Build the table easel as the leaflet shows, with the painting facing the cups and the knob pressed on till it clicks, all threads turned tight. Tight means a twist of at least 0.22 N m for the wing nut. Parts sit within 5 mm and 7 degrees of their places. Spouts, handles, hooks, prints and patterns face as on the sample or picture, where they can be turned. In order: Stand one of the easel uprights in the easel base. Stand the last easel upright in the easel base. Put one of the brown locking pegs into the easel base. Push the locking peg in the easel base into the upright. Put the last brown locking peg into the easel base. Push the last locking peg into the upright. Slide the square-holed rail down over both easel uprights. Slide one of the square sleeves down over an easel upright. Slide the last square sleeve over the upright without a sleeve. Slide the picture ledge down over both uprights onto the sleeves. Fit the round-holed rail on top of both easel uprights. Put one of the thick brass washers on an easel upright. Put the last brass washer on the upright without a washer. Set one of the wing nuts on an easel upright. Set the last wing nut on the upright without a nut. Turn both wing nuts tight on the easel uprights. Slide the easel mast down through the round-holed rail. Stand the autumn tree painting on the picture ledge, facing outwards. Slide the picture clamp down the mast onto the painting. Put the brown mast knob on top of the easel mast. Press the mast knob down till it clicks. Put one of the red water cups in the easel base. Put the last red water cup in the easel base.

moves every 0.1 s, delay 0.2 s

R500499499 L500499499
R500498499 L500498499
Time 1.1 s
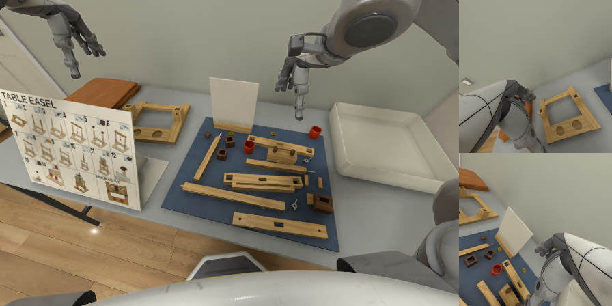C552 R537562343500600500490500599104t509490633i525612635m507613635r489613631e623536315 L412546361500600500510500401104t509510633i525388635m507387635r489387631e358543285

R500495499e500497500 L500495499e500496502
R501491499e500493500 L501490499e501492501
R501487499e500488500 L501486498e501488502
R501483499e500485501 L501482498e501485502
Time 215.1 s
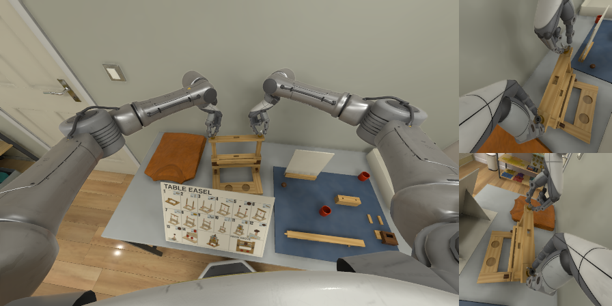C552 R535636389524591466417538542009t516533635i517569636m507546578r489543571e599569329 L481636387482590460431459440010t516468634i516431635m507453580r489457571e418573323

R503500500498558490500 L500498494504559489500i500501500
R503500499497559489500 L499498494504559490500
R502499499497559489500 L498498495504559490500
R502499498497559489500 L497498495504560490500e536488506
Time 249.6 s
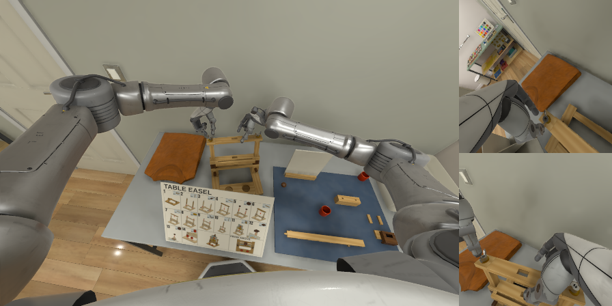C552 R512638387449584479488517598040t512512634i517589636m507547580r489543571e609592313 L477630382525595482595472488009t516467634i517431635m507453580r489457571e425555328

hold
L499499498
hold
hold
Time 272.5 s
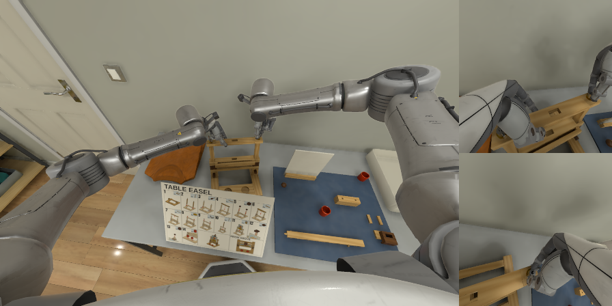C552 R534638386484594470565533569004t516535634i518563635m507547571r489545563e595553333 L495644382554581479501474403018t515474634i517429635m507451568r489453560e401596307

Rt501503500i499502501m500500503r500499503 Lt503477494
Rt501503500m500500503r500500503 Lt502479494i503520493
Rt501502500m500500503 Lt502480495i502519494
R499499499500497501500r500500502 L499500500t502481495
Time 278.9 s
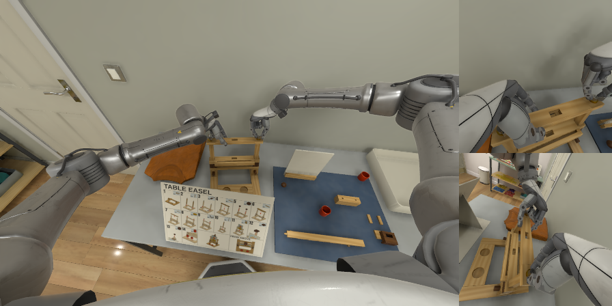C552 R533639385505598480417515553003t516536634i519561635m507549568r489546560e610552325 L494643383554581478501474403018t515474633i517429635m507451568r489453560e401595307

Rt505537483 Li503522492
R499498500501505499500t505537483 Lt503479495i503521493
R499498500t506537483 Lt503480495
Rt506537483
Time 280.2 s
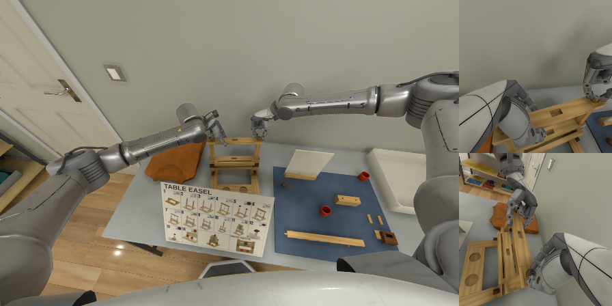C552 R533638385504598480420515558006t516534634i519563635m507549568r489546560e610551325 L494643383553581477500472404021t514475634i517426636m507451568r489453560e401594308

R496481502496480495500t500496500i498509500m500498508r500499506 L499481502i499493500m500501506
R496482501497487494500t500499500i498504500m500498508r500499506 L499484501t500501500i500496500m500500506r500501506
R497487500498492496500t500501500m499500506r500499506 L499489500m500500506r500501506
Rm499500502 Lm500501505r500501505
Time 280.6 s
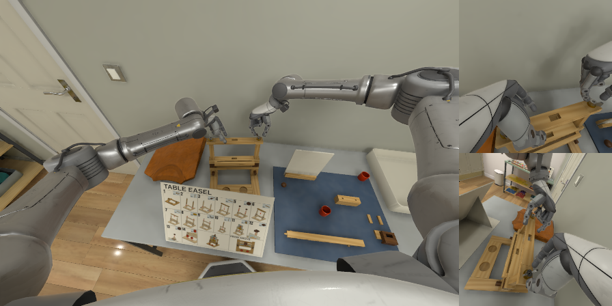C552 R533633386514597479406519528015t515528634i517572635m507547575r489545565e604550329 L494637384553581477500472404030t513481634i516418635m507452573r489455565e401591310

Rm500500502r500499503 Lm500501504r500501504
Rm500500502
hold
R499499498500500499500 Lm500500501
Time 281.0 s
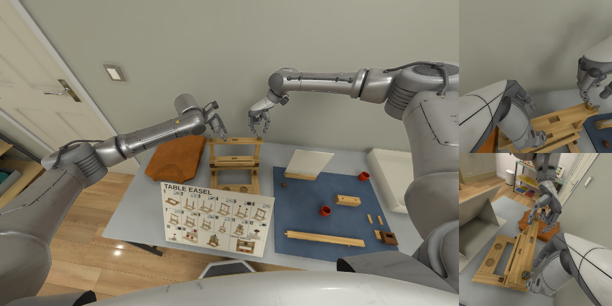C552 R533631386517596478405522523014t515529634i517572635m507546578r489544570e603550330 L494636385553581477500472404029t514480634i516418635m507453579r489456570e401590310

hold
Rt499496501i500506502m500500505r500500501
Rt497484502i501519503m499505523r500498514
Rt495471501i504530501m498528546r498511542
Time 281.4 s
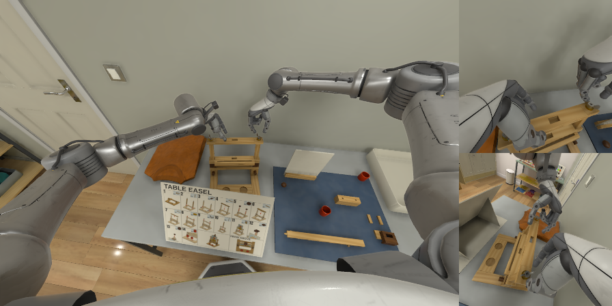C552 R533631386518596478405523523014t515529634i517572635m507547580r489543571e602549330 L494636385553581477500472404029t514480634i516418635m507453580r489456571e401590310

Rt495467498i504530498m497554548r497542557
Rt496476497i507521497m501551530r498568542
Rm502532508r500558517
Rm502519500r502526501
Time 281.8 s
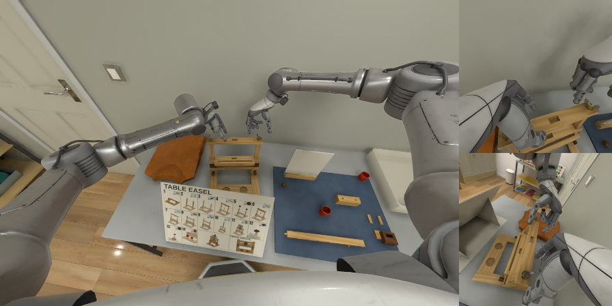C552 R533631386518596478405523523082t510497635i520606636m504585633r487567625e602549330 L494636385553581477500472404029t514480634i516418635m507453580r489456571e401590310

Rr502510498
Rt500501501i500501500m500497500r501501499 L499498498501501500500
R499498498500497501500t501504501i500497500m500489500r500497499 L498495499504501500500
R500498497500492502500t501508501i500493500m500489500r500491500 L495489500509501500500
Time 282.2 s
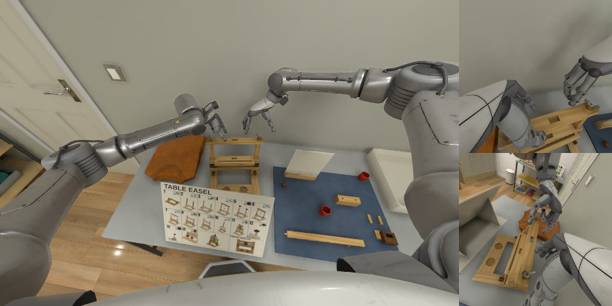C552 R533631386518596478405523523104t509491633i525611635m506611636r489611632e602549330 L494636385553581477500472404029t514480634i516418635m507453580r489456571e401590310

R502498493500484504500t502510501i500491500m500492500r500490500e494505503 L483480503517502501500
R505498487500478505500t501508500i500490500m500491500r500490500 L468473507524502501500
R509497479501475506500i500490500m500490500r500490500 L453474509528502501500e462505472
R514499470501474508500t501503499i500490500m500495500r500489500 L443481509529503501500
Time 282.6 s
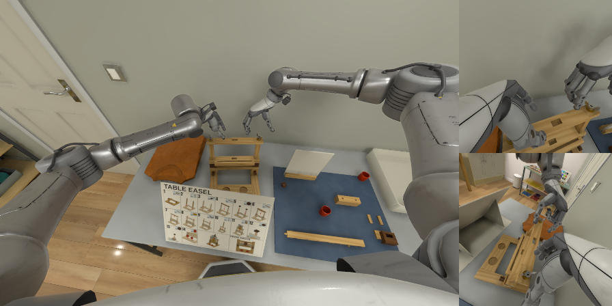C552 R533631385517596480403520511087t510498635i525603636m506599636r489603631e602551330 L491632386552584487498486401029t514480634i516418635m507453580r489456571e396591307

R520501461500473509500t501505500i500490500m500495500r500495500 L437492508528505501500
R525504454500473508500t501508500i500496500r500495500 L436503507528505501500
R529508449500475508500t502509500i500497500e528505479 L440515504527506501500
R531512446500477507500t500501500i500498500m500498500e529502477 L448523500526506502500
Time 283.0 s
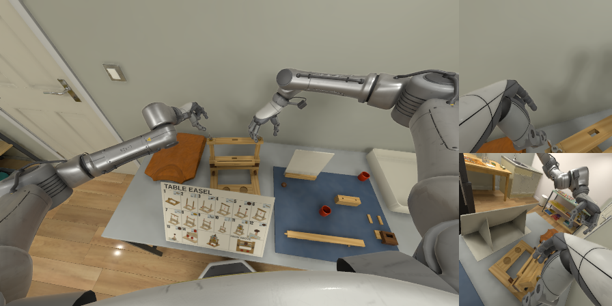C552 R540631372511599488405507469068t511505634i524589636m506589636r489590631e613554323 L466624392551583522492530405029t514480634i516418635m507453580r489456571e378597288

R531516445500479506500t500511499i500490499m500495499e527504476 L465521498520505501500
R531519446500480505500t500501500i500499500m500500499e526505475 L482516497513503501500
R531521448501482505500e524503475 L494506498507501500500
R531525449501484504500t500499500
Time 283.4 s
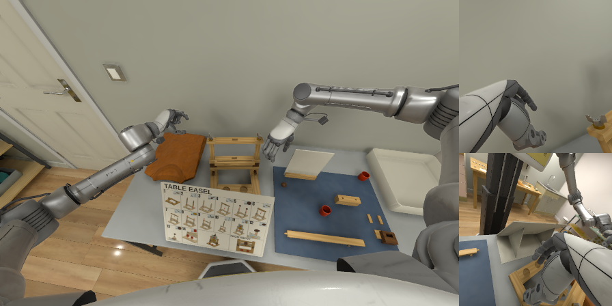C552 R552637350504600493420499440053t513514634i524583635m506585635r489588631e626555312 L448631394552574544484559421029t514480634i516418635m507453580r489456571e377608274

R530527450501484503500
R529530451501485502500
R527532452501485501500 L499500499
R527534454501485500500
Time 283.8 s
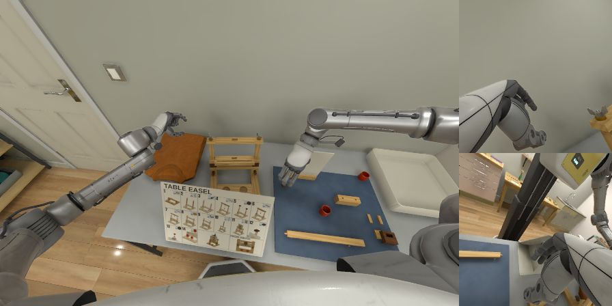C552 R565647329500600496437497422057t513514634i524587636m506587635r489588631e635556301 L447632394552572546484561423029t514480634i516418635m507453580r489456571e377610273

R526535456501486500500e508511485
R526537457501486500500e506512487
R525540459501486500500e504515489
R523542462501485499500
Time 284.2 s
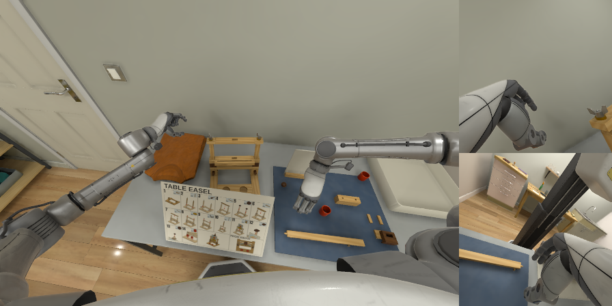C552 R576663311499600498455498411056t513515634i524587636m506587635r489588631e639561293 L446632394552572546484561423029t514480634i516418635m507453580r489456571e377610273

R521542466501485499500
R518540471501485499500
R512531480501487499500
R506518489501490500500
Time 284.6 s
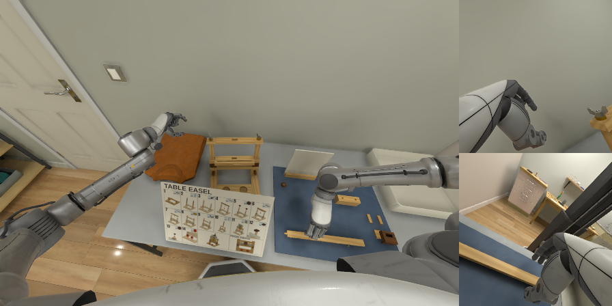C552 R586681295500600499476499403056t513515634i524587636m506587635r489588631e639570290 L446632394552572546484561423029t514480634i516418635m507453580r489456571e377610273

R502507495501495500500
hold
hold
hold
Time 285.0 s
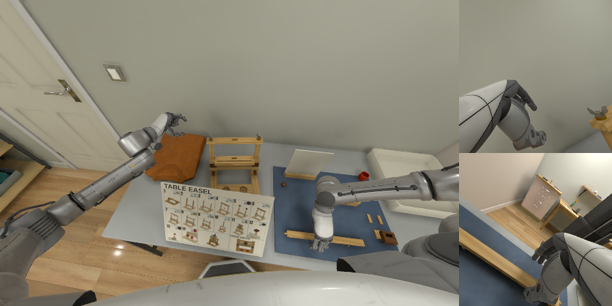C552 R588688291500600500488500401056t513515634i524587636m506587635r489588631e639574289 L446632394552572546484561423029t514480634i516418635m507453580r489456571e377610273

hold
R500500500
R499500501 L500498500
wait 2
R500499499
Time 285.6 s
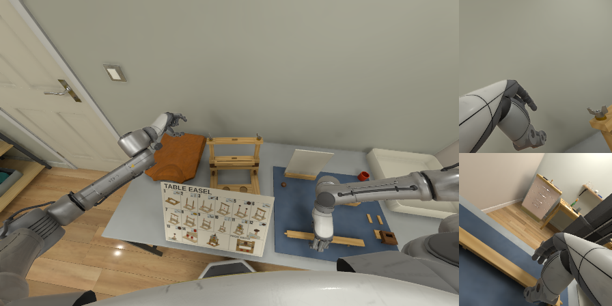C552 R588688292500600500487500401056t513515634i524587636m506587635r489588631e638574290 L447632395552572546484561423029t514480634i516418635m507453580r489456571e377610274

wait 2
Re494492514
R499499499e489484526
Re486481530
Re484482530
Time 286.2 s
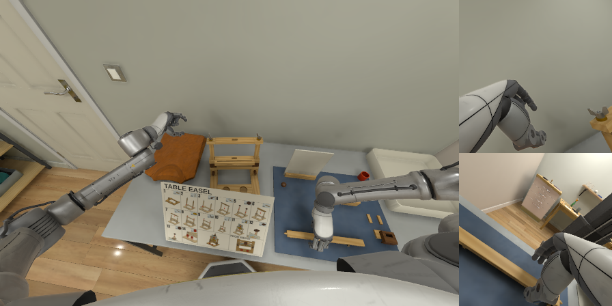C552 R588688292500600500487500401056t513515634i524587636m506587635r489588631e638573291 L447632395552572546484561423029t514480634i516418635m507453580r489456571e377610274

Re481482531
Re479482531
Re474484533
Re472484533
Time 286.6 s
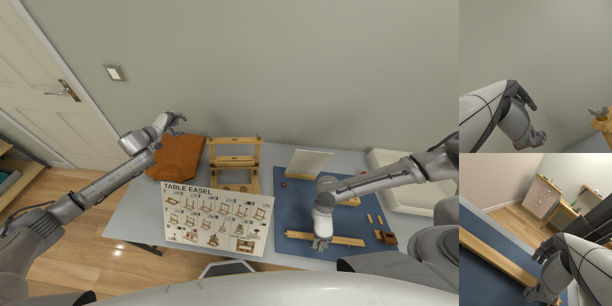C552 R588688292500600500487500401056t513515634i524587636m506587635r489588631e629562307 L447632394552572546484561423029t514480634i516418635m507453580r489456571e377610274

Re468486533
Re466486532
Re465490529
hold
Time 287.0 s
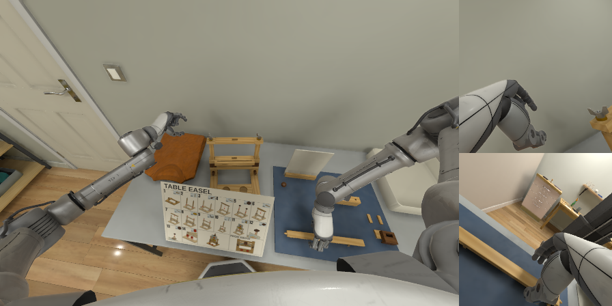C552 R588688292500600500487500401056t513515634i524587636m506587635r489588631e621557317 L447632394552572546484561423029t514480634i516418635m507453580r489456571e377610274

hold
hold
hold
hold
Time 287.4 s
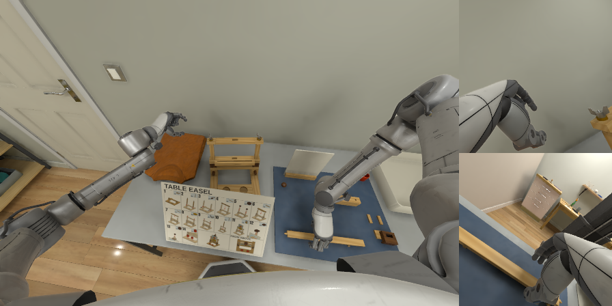C552 R589688292500600500487500401056t513515634i524587636m506587635r489588631e612554324 L447632394552572546484561423029t514480634i516418635m507453580r489456571e378610273

R500506499t501504500i500497500m500498501r500497500e503508497
R499513498500499500500t501505500i500495500m500496501r500495500e507516493
R500519497t501505500i500495500m500495500r500495500e509523490
R500520498t501504500i500494500m500495500r500495500e509523489
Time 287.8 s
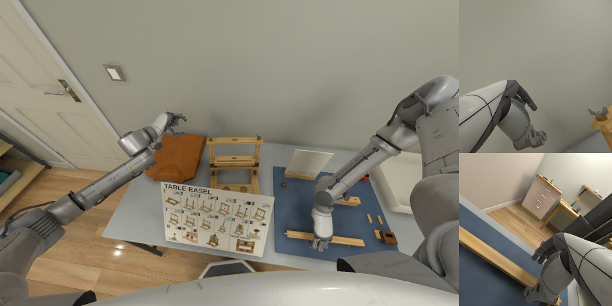C552 R588689292500600500487500401055t513515634i524586636m506587635r489587631e613556324 L447632394552572546484561423029t514480634i516418635m507453580r489456571e378610274

R500516498t501504500i500494500m500495500r500495500e507518491
R500509499i500494500m500495500r500495500e505512493
R499504499t501504500i500494500m500495500r500495500e505507494
R499501499501501500500t501504500i500494500m500495500r500495500e506504494
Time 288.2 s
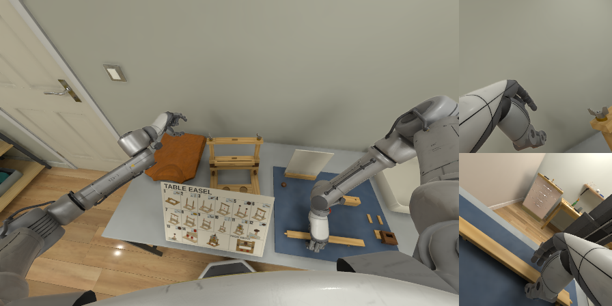C552 R588698291500600500488500401041t514522634i524578636m506580636r489580631e616566319 L447632394552572546484561423029t514480634i516418635m507453580r489456571e377610274

Ri500494500m500495500r500495500e506504494
R500499499500500500500t501504500i500494500m500495500r500495500
Rt501504500i500494500m500495500r500495500e506503494
Rt501504500i500494500m500495500r500495500
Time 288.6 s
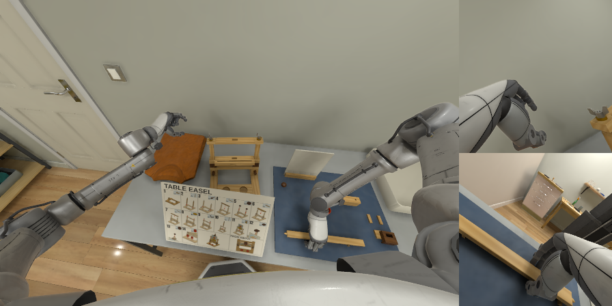C552 R588698291500600500487500401030t514526634i524570636m506573636r489573631e619567316 L447632394552572546484561423029t514480634i516418635m507453580r489456571e377610274

Rt500499500i500498500m500495500r500495500
Ri500499499m500495500r500495500
Rm500495500r500495500
Rt500501500m500494500r500495500
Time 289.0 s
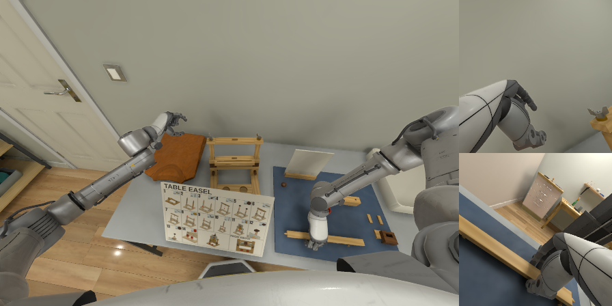C552 R588698291500600500488500401024t515526634i525567636m506567636r489567631e620567315 L447632394552572546484561423029t514480634i516418635m507453580r489456571e377610274

R500498499t501507499i500497499m500499499r500499500e503501497
R500491499501501500500t501515497i499493498m500499498r500499499e510498491
R499483501502502501500t502522494i499490497m500497497r500497499e516490487
R492475511505507504500t502521495i499490497m500495498r500497499e517482487
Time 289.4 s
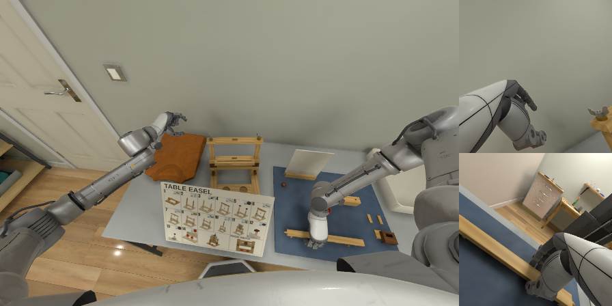C552 R588698291500600500488500401024t514525634i525565635m506564636r489564632e621567314 L447632394552572546484561423029t514480634i516418635m507453580r489456571e377610274

R484471522508512506500t502520495i499488496m500494498 L500499498
R477467534510515506500t501519495
R472464540510517506500t501519495
R468462542510517506500t502519495
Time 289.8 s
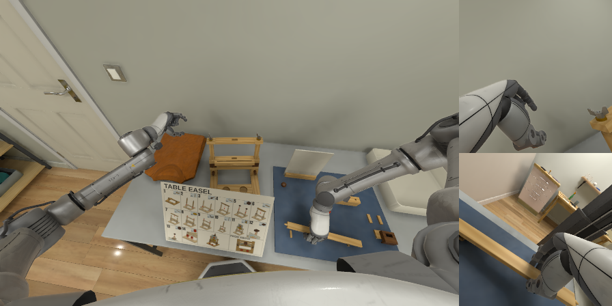C552 R583687299495599509475508403021t515528634i525565635m506565635r489565632e629557308 L447632394552572546484561423029t514480634i516418635m507453580r489456571e377610274

R468462541511515506500t502519495e503476498
R468462540512514505500t502519495
R467462539512514505500t502519495
R466461538512513505500t502519495r500496499
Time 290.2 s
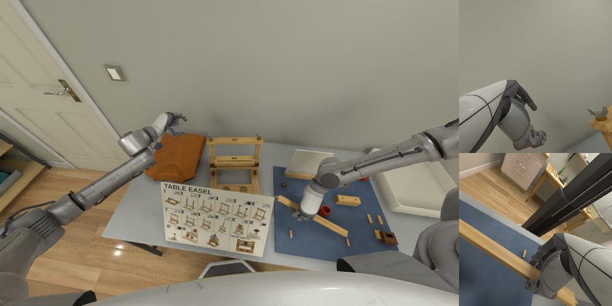C552 R571672317491596526453519414021t515528634i525565635m506565635r489565632e632547306 L447632394552572546484561423029t514480634i516418635m507453580r489456571e377610273

R466460537513512505500t501519495
R466459536514511505500t501519495
R466459535514511506500t501520495
R465458534514510506500t501520495
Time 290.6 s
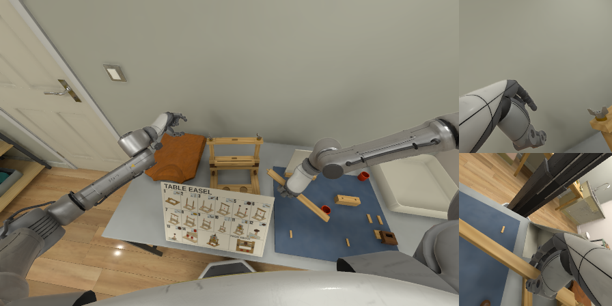C552 R558657333492591541438528427021t515528634i525565635m506565635r489564632e633543304 L447632394552572546484561423029t514480634i516418635m507453580r489456571e377610273

R465457533515509506500t502520495
R465457532516509506500t502520495m500495498
R465456530517508507500t502520494
R465455529518507507500t502520494
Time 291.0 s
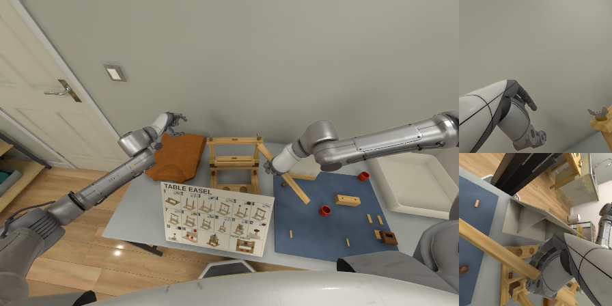C552 R542637350493578562424536445021t515527634i525565635m506565635r489564632e633546304 L447632394552572546484561423029t514480634i516418635m507453580r489456571e377610273

R465455528518507508500t502520494
R464454527519506509500t502520495
R464453525520506509500t501520495
R465454523521506510500t501520495r500496498
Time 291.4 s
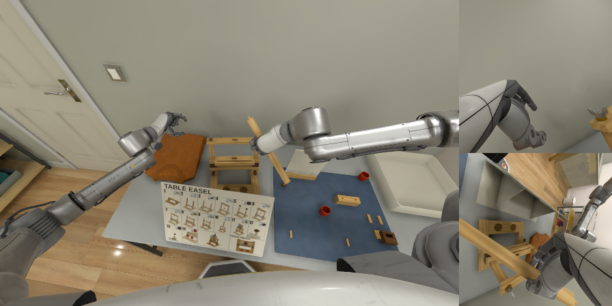C552 R530620362494563577417539461021t515528634i525565635m506565635r489564632e631551307 L447632394552572546484561423029t514480634i516418635m507453580r489456571e377610273

R464453522522505512500t502520495
R463454519524504514500t502520494
R464457516525504515500t502520494r500497499
R469468511525504516500t502520494i498489496
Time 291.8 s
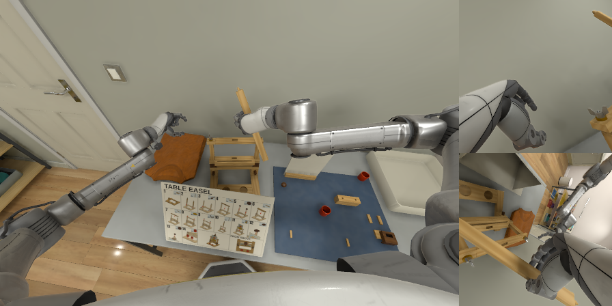C552 R515599373493538592409535479021t515527634i525564635m506565635r489564631e624563313 L447632394552572546484561423029t514480634i516418635m507453580r489456571e378610273

R474480506524504516500t502520495e469565495
R484496500518504512500t502520495
R492506497512504508500t501520495
R498507497t502520495
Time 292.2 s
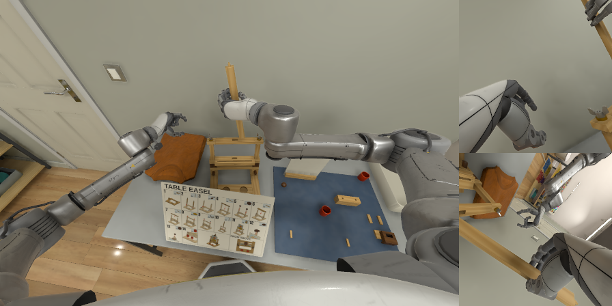C552 R502583379495504600402518494021t515528634i525565635m506565635r489564631e613585314 L447632394552572546484561423029t514480634i516418635m507453580r489456571e378610273

R500503498503501501500t502520495
Rt502520495
Rt502520495m500496499
R500500499500500500500t502520495
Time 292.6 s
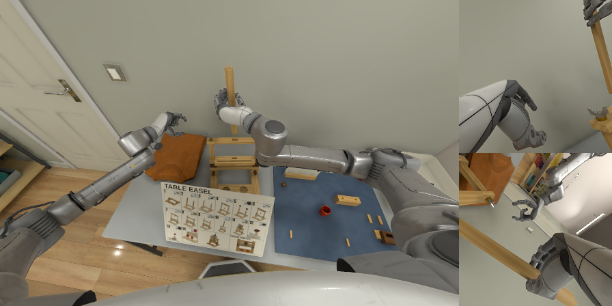C552 R500585379498493600401511499021t515527634i525564635m506565635r489564631e608597311 L447632394552572546484561423029t514480634i516418635m507453580r489456571e378610273

R500504498497501499500t501520494
R499507497494502499500t501520495
R499505497495502499500t501520495
Rt501520495
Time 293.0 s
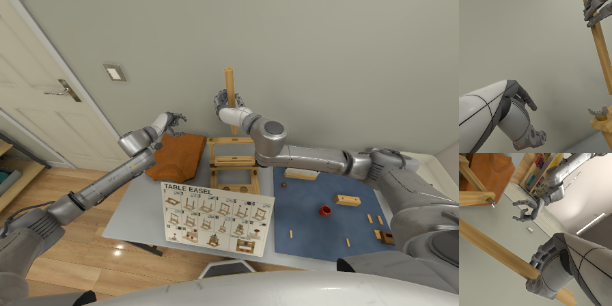C552 R500586379499496600401512500021t515528634i525564635m507565636r489565631e607597311 L447632394552572546484561423029t514480634i516418635m507453580r489456571e378610273

R501499499t501520495
Rt501520495
R501499499t501520495
Rt501520495
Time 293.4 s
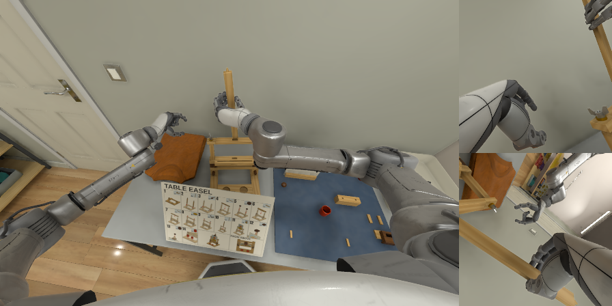C552 R500587379501499600401512501021t515528634i525564635m507565636r489565631e607596312 L447632394552572546484561423029t514480634i516418635m507453580r489456571e378610273

Rt501520495
R501499499t501520495
Rt501520495
Rt501520495
Rt501520495
Rt501520495
R501500498t501520495
R501501497t501520494
R501502496t501520494
R500503497t501520495
